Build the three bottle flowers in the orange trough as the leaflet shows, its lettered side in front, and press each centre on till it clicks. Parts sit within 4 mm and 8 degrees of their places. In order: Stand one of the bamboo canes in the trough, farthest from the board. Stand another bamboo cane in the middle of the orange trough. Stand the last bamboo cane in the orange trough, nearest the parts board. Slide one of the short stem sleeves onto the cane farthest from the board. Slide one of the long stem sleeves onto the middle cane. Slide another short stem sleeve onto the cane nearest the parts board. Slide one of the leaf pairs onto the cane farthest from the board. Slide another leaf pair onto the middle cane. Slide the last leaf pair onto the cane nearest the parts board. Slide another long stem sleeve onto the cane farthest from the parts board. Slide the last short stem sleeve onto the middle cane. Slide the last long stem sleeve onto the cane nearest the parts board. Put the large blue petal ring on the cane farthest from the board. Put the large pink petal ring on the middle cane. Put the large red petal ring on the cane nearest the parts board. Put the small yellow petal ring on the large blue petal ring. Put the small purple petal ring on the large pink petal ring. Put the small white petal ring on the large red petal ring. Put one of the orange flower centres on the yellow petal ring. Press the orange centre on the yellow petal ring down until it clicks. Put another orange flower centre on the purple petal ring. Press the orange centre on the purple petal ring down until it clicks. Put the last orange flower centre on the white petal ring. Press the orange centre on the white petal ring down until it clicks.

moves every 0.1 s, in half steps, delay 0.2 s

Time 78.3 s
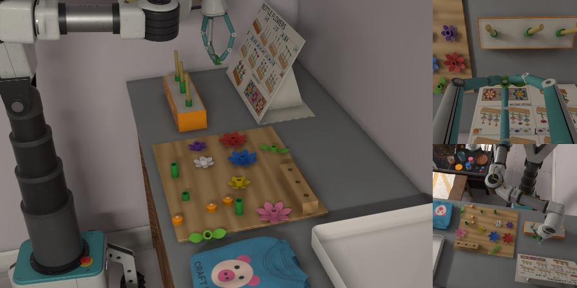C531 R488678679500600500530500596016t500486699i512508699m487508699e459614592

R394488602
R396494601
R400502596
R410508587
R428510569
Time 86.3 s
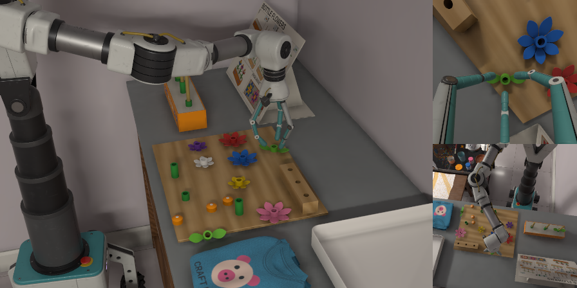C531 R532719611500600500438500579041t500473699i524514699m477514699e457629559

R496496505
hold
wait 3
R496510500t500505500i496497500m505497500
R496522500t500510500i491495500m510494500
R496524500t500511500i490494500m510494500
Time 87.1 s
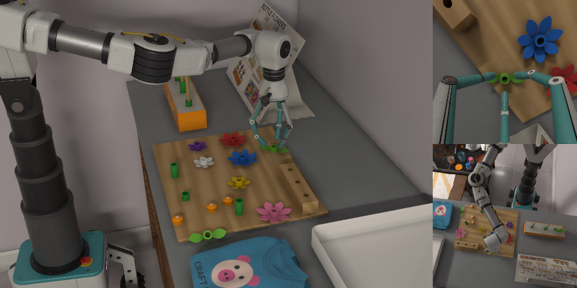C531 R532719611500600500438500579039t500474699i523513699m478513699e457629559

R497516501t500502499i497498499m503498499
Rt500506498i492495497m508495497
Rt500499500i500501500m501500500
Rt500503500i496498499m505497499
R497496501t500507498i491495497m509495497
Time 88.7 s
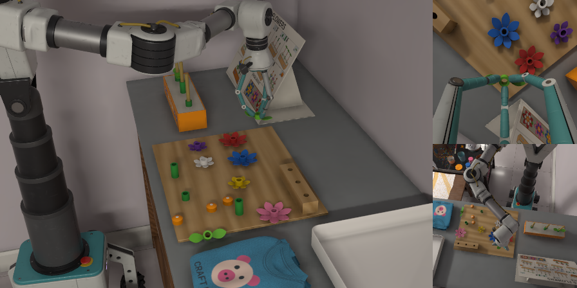C531 R518698626501600500454500589016t500484699i513507699m488506699e459620556

R410440594501534503500i489492495
R409444596501534503500m511493495e507482543
R409448596501536503500e506482550
R407452597500536500500e506482556
R404458598500536500500e505488564
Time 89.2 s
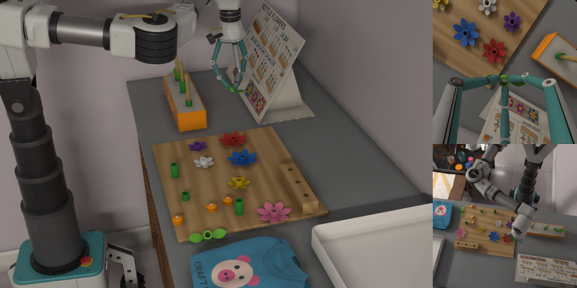C531 R501685645500600500477500597016t500484699i512507698m489507698e460616563

R403464600500536500500e503490570
R405470600500536500500
R404478602499538502500
R403484600499538502500m510492496
R409494596501536503500
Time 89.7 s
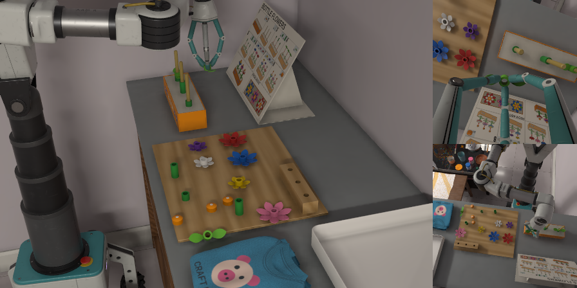C531 R482677665501600500503500600016t500484699i512507698m489507698e461614578

R417504586502532501500
R435510567502524501500
R453512548500518500500
R472508528
Ri490491496
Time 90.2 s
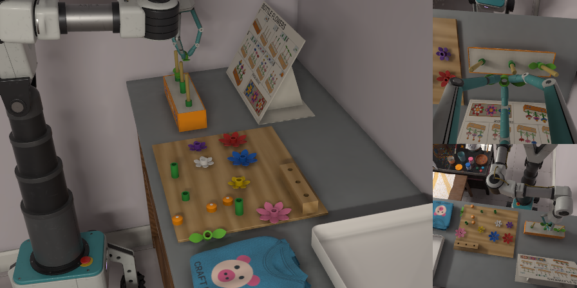C531 R465677683500600500525500597016t500484699i512507698m489506698e459615593

hold
hold
hold
R497500501
hold
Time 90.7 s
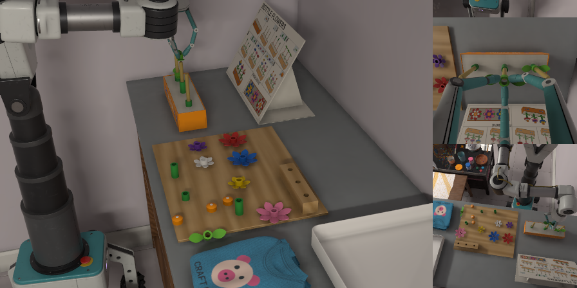C531 R463678685500600500528500596016t500484699i513507698m489506698e458616594

hold
R497500501
R497502501
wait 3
R501504503499496502500
R502510505499494504500
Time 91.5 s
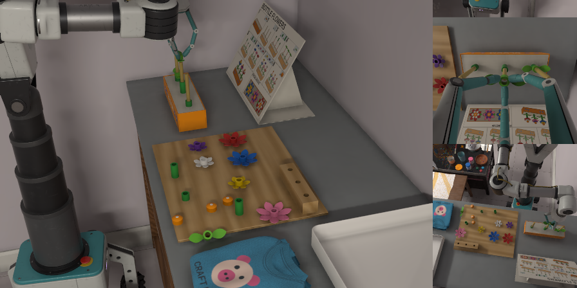C531 R463679685500600500528500596016t500484699i513507698m489506698e458616594

R502516505497494503500
R500522504497496501500
R499532502
R497542501
R497556501i490491496m509492497e496524499
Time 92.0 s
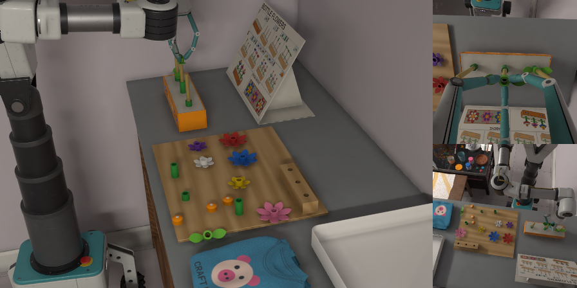C531 R463684686498600499525502597016t500484699i513507698m489506698e458618595

R497566501
R497566501
R496560500
R497542501
R497526501
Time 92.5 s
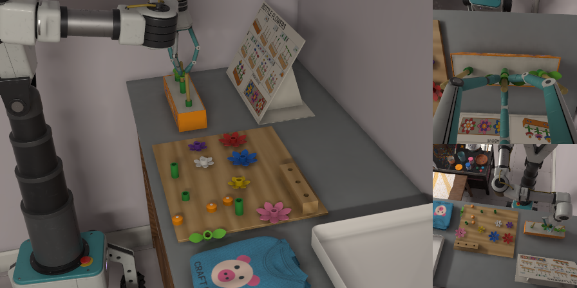C531 R463696686498600498525502597016t500484699i513506698m488506699e457624595

hold
hold
hold
R497500501t500508498i493493497m507494497
Rt500503499i497498499m502498499
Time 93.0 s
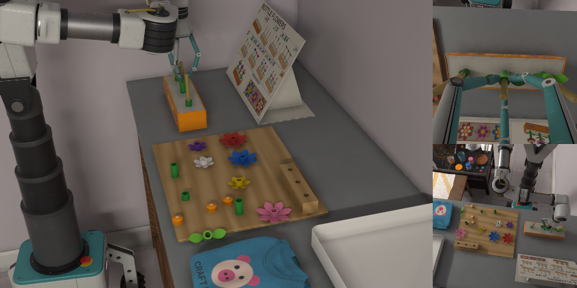C531 R463699686498600499525502597016t500484699i513506698m488506699e456626595

Rt500499500i501500500m499500500
R497496501t500499500i501501500m499501500
R497492501t500498500i502501500m498501500
R497486501t500498500i502501500m498501500
R497472501t500497500i503501500m497501500
R497456501t500498500i503502500m495503500
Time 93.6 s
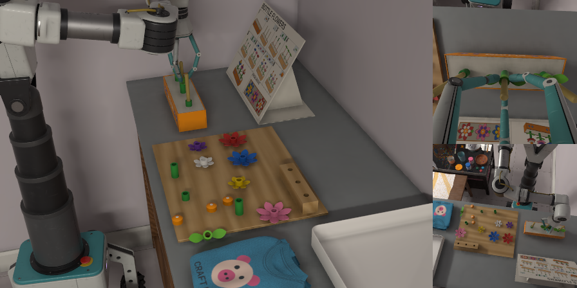C531 R463698685498600499525502597021t500481699i515508699m486507699e456625595

R497430501
R498410495t500499500
R502408467504504501500i501501500m499501500
R508422430508506501500e521468418
R515444394510510502500
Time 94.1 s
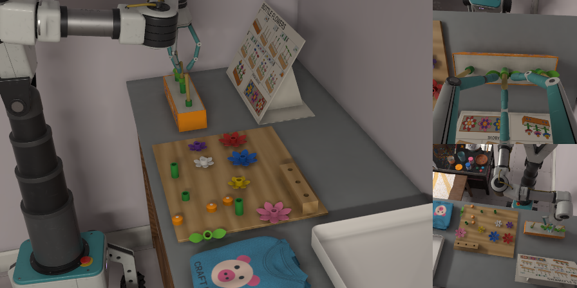C531 R463686685498600499525502597029t500478699i518510699m481510699e458619593

R518460372512510502500
R518474361513512505500
R517482356513512505500
R517488356512512507500
R517494358512512507500
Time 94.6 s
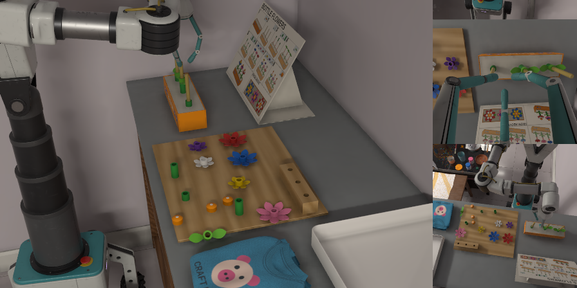C531 R467676662497600508532494595030t500478699i519510699m481511699e460619563

R517496358512512507500
R517500358511512504500e443506345
R517504356511512504500e431500346
R519506357511514504500
R517508358512512507500
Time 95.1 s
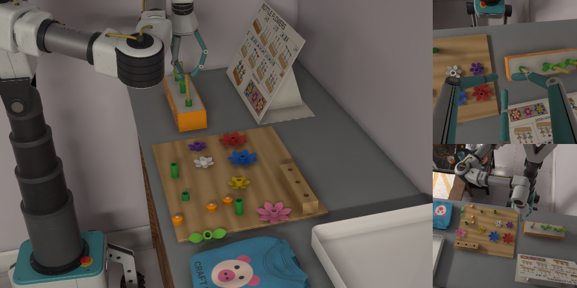C531 R470675633495598518540486590031t500478699i519510699m481511699e450621530

R518510359512512507500
R518512359512512507500
R518514359512512507500
R518518359512512507500
R517520358512512507500
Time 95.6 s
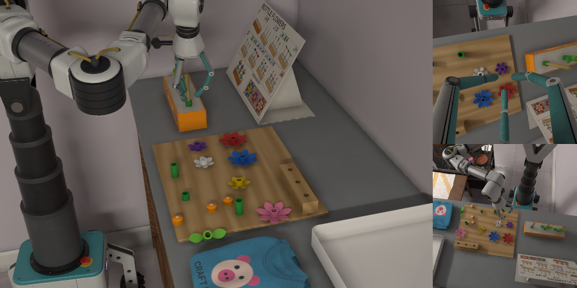C531 R475678600492595529550479584031t500478699i519510699m481511699e430620504

R518522359512512507500
R518526359512512507500
R518530359512512509500
R518532361512512509500
R517534363512512507500e444478467
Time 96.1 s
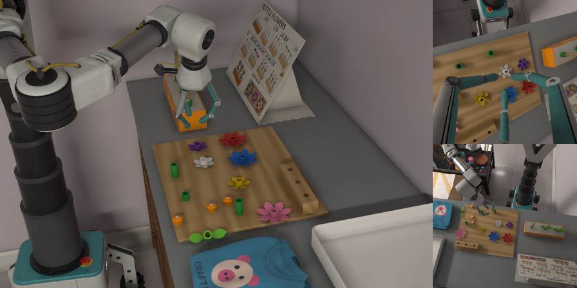C531 R478683571490592539558474577031t500478699i519510699m481511699e411617489

R517538363510510506500
R518544365510510506500
R517550367510510508500
R516558371510510508500
R516564375510510508500
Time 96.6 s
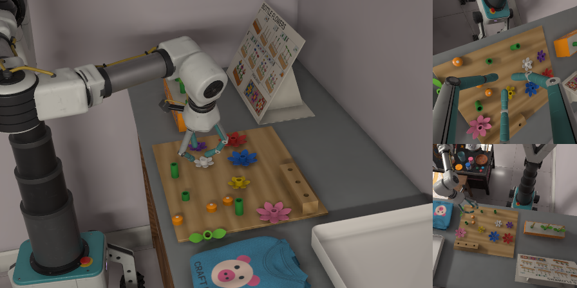C531 R482692543488587548566471570031t500478699i519510699m481511699e402615484

R514576381510510508500
R512586391508508507500
R509596411507506505500
R506596434505506504500
R503584458
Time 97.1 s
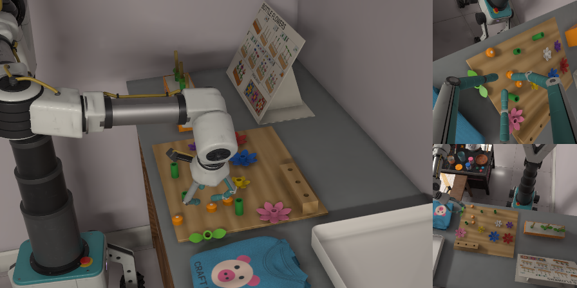C531 R485706521487583555571470563031t500478699i519510699m481511699e406621487

R500564478
R498538493
hold
hold
hold
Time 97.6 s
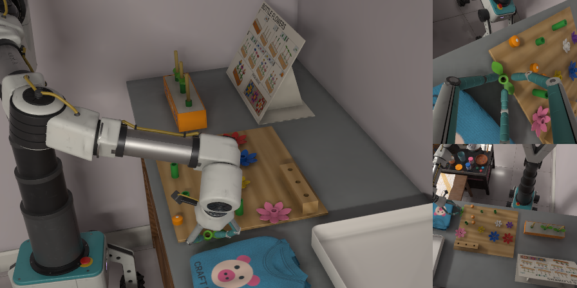C531 R486721513486581557573470561031t500478699i519510699m481511699e411627491

R497496503
hold
R496500505
R494506510
R494510515
R494512515
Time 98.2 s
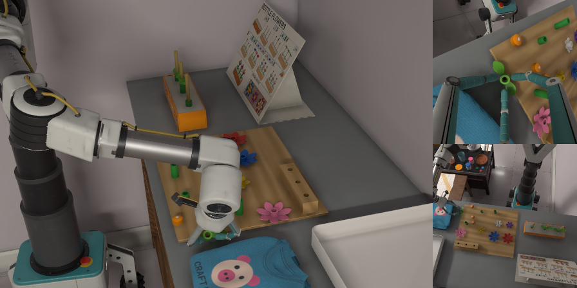C531 R486722514487582556573470561031t500478699i519510699m481511699e411627491

R496510511
R496508509
hold
R496500505
Ri500501501m500501501
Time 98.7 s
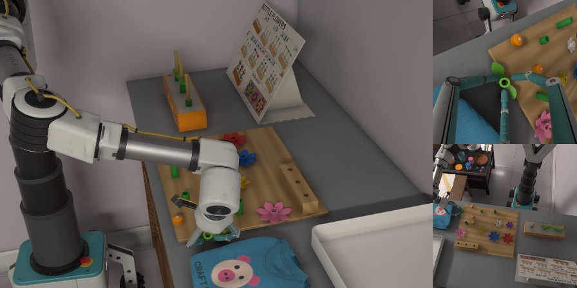C531 R485724516487582556573470561030t500478699i519510699m481510699e411628491

hold
hold
hold
Rt500502501i497498500m502499500
Rt500504501i495497500m504497500
Rt500505500i495497500m504497500
